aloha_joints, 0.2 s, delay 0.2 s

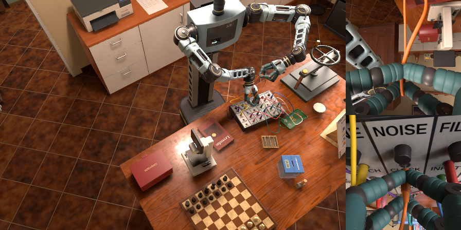R joints 65 -13 -116 75 30 -79 24, 429 114 845, 63 -5 -77, 6 100 -1, 0, tips 18 -3 128, 19 8 129, -19 5 130, -19 -5 130. L joints 85 69 -92 110 -37 56 15, 423 115 1119, -7 -86 -50, 100 -8 0, 0, tips 19 5 109, 19 -6 108, -19 -7 129, -19 6 129. Torso joints 782. Base. Camera 1139 -650 2265, -51 14 -85, 37 93 -6
[1.486, 1.209, -1.602, 1.928, -0.644, 0.973, 0.268, 0.00, 0.019, 0.005, 0.109, 0.019, -0.006, 0.108, -0.019, -0.007, 0.129, -0.019, 0.006, 0.129, 1.132, -0.220, -2.021, 1.312, 0.529, -1.378, 0.412, 0.00, 0.018, -0.003, 0.128, 0.019, 0.008, 0.129, -0.019, 0.005, 0.130, -0.019, -0.005, 0.130, 0.782, 0.000, 0.000, 0.000]

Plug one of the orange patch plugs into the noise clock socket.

[1.484, 1.200, -1.602, 1.913, -0.641, 0.978, 0.262, 0.00, 0.019, -0.008, 0.097, 0.019, 0.012, 0.089, -0.019, -0.003, 0.128, -0.019, 0.003, 0.128, 1.124, -0.224, -2.028, 1.285, 0.523, -1.362, 0.409, 0.00, 0.019, 0.018, 0.114, 0.019, -0.025, 0.103, -0.019, -0.030, 0.102, -0.019, 0.030, 0.102, 0.782, 0.000, 0.000, 0.000]
